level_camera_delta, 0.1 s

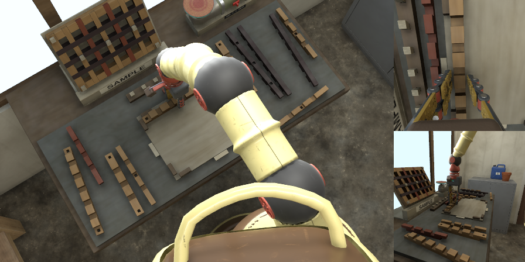R -82 1425 521, 0 100 0, 54 0 -84, 33. Camera 1479, -1 96 28, 100 1 0

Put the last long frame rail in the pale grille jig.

R499487498500499500500
